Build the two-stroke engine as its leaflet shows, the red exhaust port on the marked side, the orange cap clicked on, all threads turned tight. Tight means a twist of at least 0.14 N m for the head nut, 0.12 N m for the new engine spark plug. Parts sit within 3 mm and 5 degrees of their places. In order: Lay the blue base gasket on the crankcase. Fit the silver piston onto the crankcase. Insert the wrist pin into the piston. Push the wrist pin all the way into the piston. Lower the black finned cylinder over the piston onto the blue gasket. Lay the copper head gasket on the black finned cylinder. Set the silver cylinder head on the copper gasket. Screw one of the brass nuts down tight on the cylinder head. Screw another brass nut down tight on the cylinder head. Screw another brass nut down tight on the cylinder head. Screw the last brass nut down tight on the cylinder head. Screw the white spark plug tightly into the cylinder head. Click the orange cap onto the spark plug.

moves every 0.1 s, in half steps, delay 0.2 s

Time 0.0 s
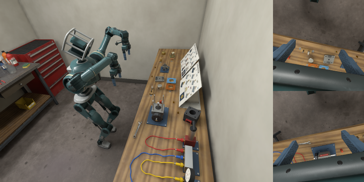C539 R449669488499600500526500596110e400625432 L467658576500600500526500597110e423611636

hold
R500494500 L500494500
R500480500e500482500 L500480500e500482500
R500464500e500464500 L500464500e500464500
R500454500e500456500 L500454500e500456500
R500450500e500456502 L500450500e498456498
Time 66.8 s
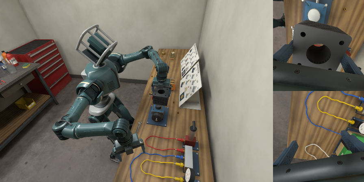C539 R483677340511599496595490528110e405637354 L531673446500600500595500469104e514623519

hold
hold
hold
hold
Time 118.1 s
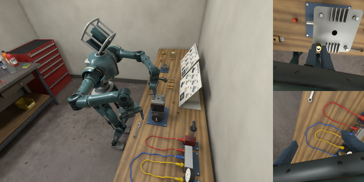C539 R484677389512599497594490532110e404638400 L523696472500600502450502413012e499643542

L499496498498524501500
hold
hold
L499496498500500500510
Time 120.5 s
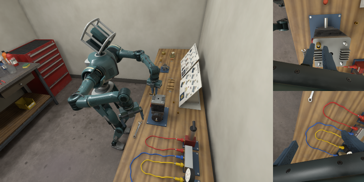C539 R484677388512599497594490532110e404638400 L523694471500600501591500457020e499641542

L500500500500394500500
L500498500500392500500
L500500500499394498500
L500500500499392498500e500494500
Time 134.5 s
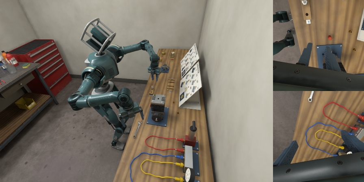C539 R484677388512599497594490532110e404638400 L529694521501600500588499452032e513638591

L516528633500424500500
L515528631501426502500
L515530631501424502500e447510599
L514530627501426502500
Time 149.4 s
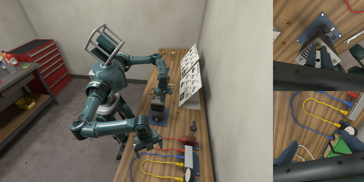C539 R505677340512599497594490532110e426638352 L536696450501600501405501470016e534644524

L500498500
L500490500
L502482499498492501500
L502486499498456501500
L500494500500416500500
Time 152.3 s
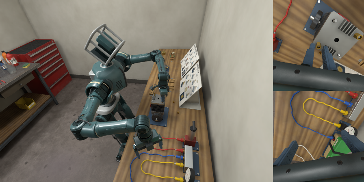C539 R505677340512599497594490532110e426638352 L536694450500600501486499599020e533636524

L500508500500438500500e499494496
L500512500500478500500
L500510500
hold
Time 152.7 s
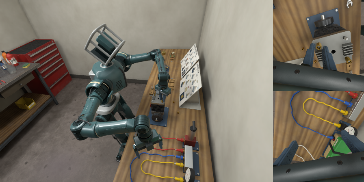C539 R505677340512599497594490532110e426638352 L536694449500600501427500568020e532634524

hold
L500500500500500500480
hold
hold
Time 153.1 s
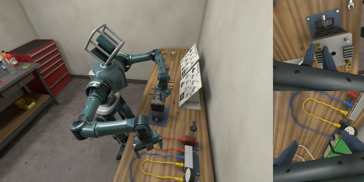C539 R505677340512599497594490532110e426638352 L536696449500600501426500567020e533635524

hold
hold
hold
L502500499500546500500
L502500499500590500500
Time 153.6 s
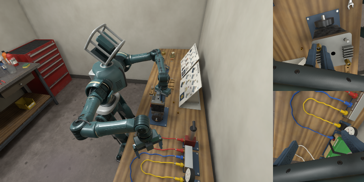C539 R505677340512599497594490532110e426638352 L536696450500600501426499567012e533635524

L500500500500606500500e502510499
L500500500500608500500
L500500500500610500500e501506504
L500498500500610500500
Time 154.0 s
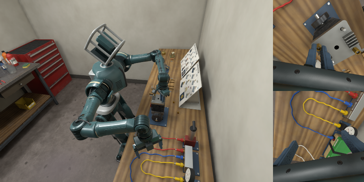C539 R505677340512599497594490532110e426638352 L536696450500600501479499598012e533637524

L500498500500608500500
L500498500501608502500e501508498
L500498500501608502500
L500498500500610500500e501504502
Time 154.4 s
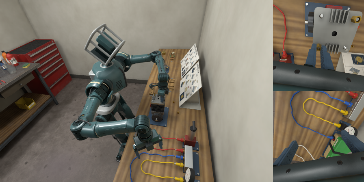C539 R505677340512599497594490532110e426638352 L536696450501600501548499587012e533639525

L500498500500608500500
L500498500500608500500
L500498500500610500500e501504502
L500498500500610500500
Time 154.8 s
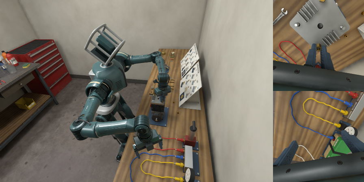C539 R505677340512599497594490532110e426638352 L536696449500600501597499526012e533640524

L502498499500608500500
L502498499501608502500e500502500
L502498499501606502500
L502498499500608500500
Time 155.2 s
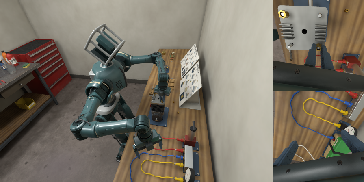C539 R505677340512599497594490532110e426638352 L536696449501600501584500446012e534642524

L502498499500608500500
L502498499498608501500e500498500
L502498499498610501500
L502498499500608500500
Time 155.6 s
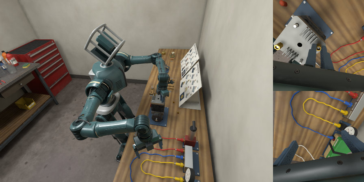C539 R505677340512599497594490532110e426638352 L536696450500600501510501401012e534643524

L502498499500608500500
L502498499498606501500e501502502
L502498499498608501500
L502498499500600500500
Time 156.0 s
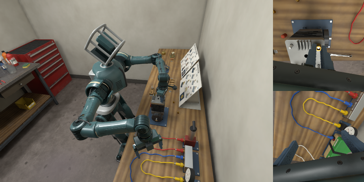C539 R505677340512599497594490532110e426638352 L536696450500600501443501418012e534644524

L502498499500562500500
L502498499500524500500
hold
hold
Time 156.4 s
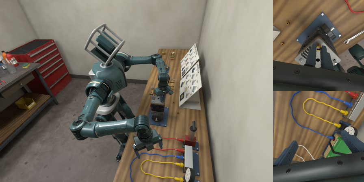C539 R505677340512599497594490532110e426638352 L536696450500600501404500471012e534645524

L502498499499498498510
L502498499499498498508
hold
hold
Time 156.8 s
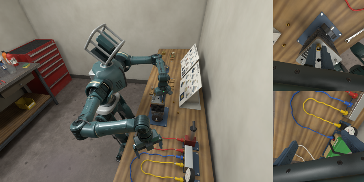C539 R505677340512599497594490532110e426638352 L536696450501600501404501473017e534645524

hold
L499494498
L499488498501492502500
L498490501500454500500e499488504
L498496501500412500500e499488504
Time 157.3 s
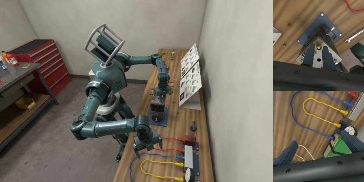C539 R505677340512599497594490532110e426638352 L536695449501600501404501473020e534645524

L500500500500392500500
L502500499500390500500
L500500500500390500500e500496500
L501500502500388500500
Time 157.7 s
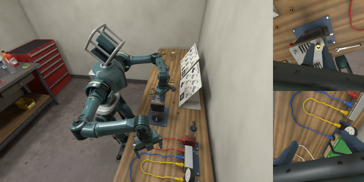C539 R505677340512599497594490532110e426638352 L536694449500600501432501426020e534643524

L501500502500388500500e499490498
L500500500500390500500
L499500498500390500500
L500500500500388500500e499492498
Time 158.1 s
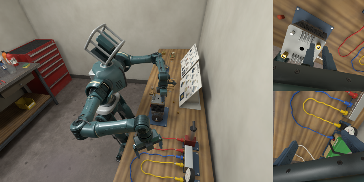C539 R505677340512599497594490532110e426638352 L536694450500600501509501400020e534642525

L500500500502388499500
L500500500502390499500
L500500500500388500500e499490502
L500500500500388500500
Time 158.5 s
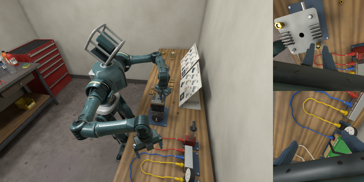C539 R505677340512599497594490532110e426638352 L536694449500600501580500440020e534640524

L500500500500390500500
L500500500500388500500
L500500500500388500500e498488501
L500500500500388500500
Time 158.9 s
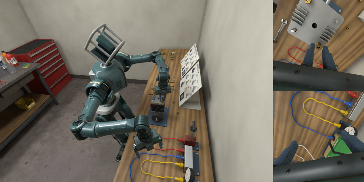C539 R505677340512599497594490532110e426638352 L536694449500600501598500519020e533639524

L500498500500390500500
L500502500500396500500
L500508500500436500500
L500514500500478500500
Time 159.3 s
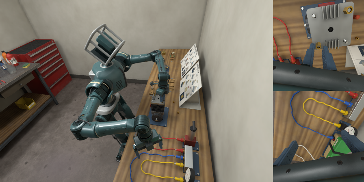C539 R505677340512599497594490532110e426638352 L536694449500600501543499590020e533637524

L500510500500496500500
hold
hold
L498500501500500500480
